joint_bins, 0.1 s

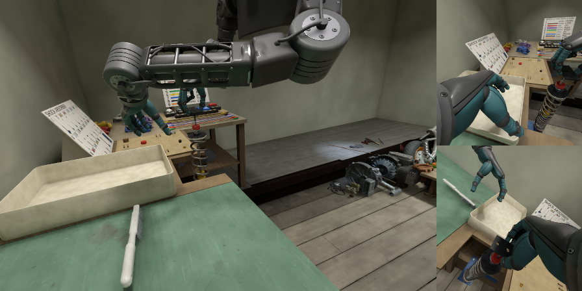R joints 4 21 -60 129 -18 -95 59, 320 -18 1044, 0 0 -100, 100 1 0, 34, tips 15 22 124, 24 70 125, 6 71 125, -10 43 56. L joints 28 32 -35 84 84 -75 -29, 480 128 1032, -43 -25 -87, -51 86 0, 91, tips 15 6 124, 21 -99 125, 4 -100 125, -13 -99 121. Torso joints 572. Base. Camera 517 737 1182, -33 -88 -35, -93 37 -7

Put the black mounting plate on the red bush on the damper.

127 128 128 127 127 130 129 50 128 128 128 128 128 128 128 128 128 128 128 128 128 128 128 128 128 128 128 241 128 128 128 128 128 128 128 128 128 128 128 128 128 128 128 128
